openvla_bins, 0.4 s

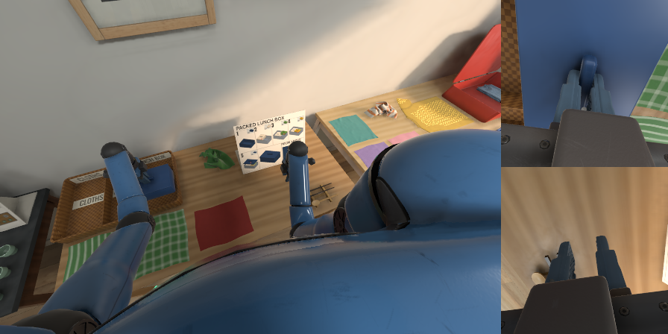R 187 49 856, 0 52 86, -27 -82 50, 27. L -510 62 817, 0 53 85, 34 80 -50, 13. Base. Camera 1661, 0 -52 -85

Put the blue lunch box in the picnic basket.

128 128 128 128 128 128 74 118 129 128 128 128 128 0 128 128 128
